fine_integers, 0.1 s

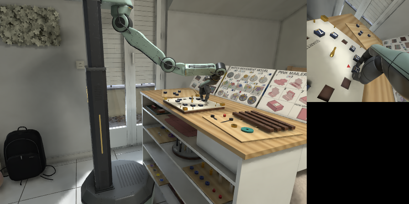R 638 -189 44, 1 1 -100, 2 100 1, 13, tips 20 35 148, 21 80 150, 9 54 76, -14 52 67. Base. Camera -206 -1314 371, 35 90 -25, 93 -36 0
63797,-18858,4386,275,31281,158,1253,1989,3496,14810,2075,7950,14973,850,5369,7561,-1358,5190,6698,0,0,0

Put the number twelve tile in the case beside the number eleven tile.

63810,-18859,4216,270,31278,194,2373,1989,2596,14910,1975,8650,14973,850,5269,8261,-1358,4890,7398,13,2,-2
